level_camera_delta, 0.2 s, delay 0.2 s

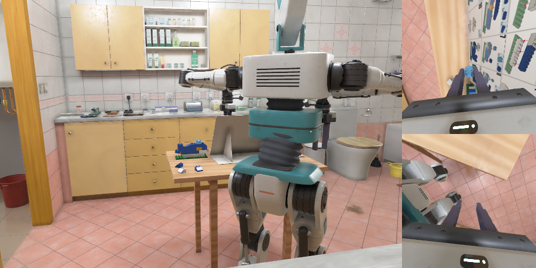R 553 330 1314, 0 100 0, 93 0 37, 46. L 158 322 1735, 0 100 0, 31 0 -95, 29. Base. Camera 475, 0 19 98, 100 1 0

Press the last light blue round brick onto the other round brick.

R500500500500500500500 L387509466500510501471 B500500500
